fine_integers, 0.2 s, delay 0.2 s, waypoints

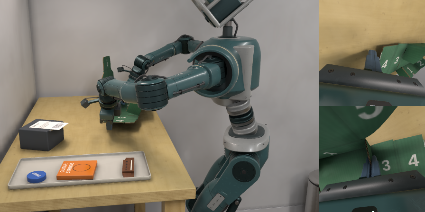R 522 -126 31, 39 21 -89, 25 -96 -12, 2. L 435 230 32, 20 -44 -88, 19 -86 47, 0. Base. Camera -158 1500 512, 28 -92 -27, -96 -29 0
52160,-12647,3064,-28852,-3293,-6360,235,43463,22986,3196,26383,3188,2052,0,0,0,0

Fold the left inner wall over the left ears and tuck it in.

52034,-12626,2374,-29232,-3431,-6130,306,44043,21196,4140,25894,2883,2780,23,-55,-20,1
